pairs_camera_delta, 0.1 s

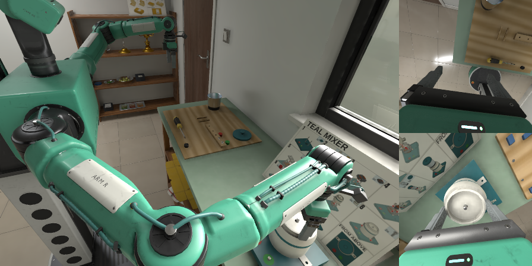R 281 243 563, -3 82 57, -15 56 -82, 93. L -168 -415 1182, -3 82 57, 35 54 -77, 110. Base. Camera 647, 3 -82 -57

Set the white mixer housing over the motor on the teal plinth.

R: position x=+0 y=+1 z=+0 rotation rx=+0.0 ry=+0.0 rz=+0.0 grip=+16 | L: position x=+0 y=+0 z=+0 | base forward=+0 left=+0 turn_left=+0.0
